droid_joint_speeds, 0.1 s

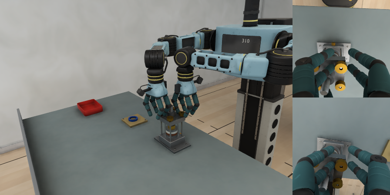R joints 90 6 -88 55 -92 91 -51, 572 -31 144, 0 0 -100, 16 -99 0, 26, tips 19 -21 131, 19 21 131, -19 22 131, -19 -22 131. L joints 87 20 -85 89 -93 93 160, 475 27 144, 0 0 -100, -2 100 0, 26, tips 19 21 131, 19 -21 131, -19 -21 131, -19 21 131. Torso joints 713. Base. Camera 1025 622 530, -49 -79 -37, -83 55 -6

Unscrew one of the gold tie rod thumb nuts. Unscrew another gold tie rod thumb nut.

[-0.01, 0.15, 0.02, 0.18, 0.00, 0.01, 2.04, 0.77, 0.000, 0.000, 0.000, 0.000, 0.000, 0.000, 0.000, 0.000, 0.000, 0.000, 0.000, 0.000, 0.01, 0.11, 0.00, 0.03, 0.03, -0.02, -1.95, 0.77, 0.000, 0.000, 0.000, 0.000, 0.000, 0.000, 0.000, 0.000, 0.000, 0.000, 0.000, 0.000, 0.000, 0.000, 0.000, 0.00]
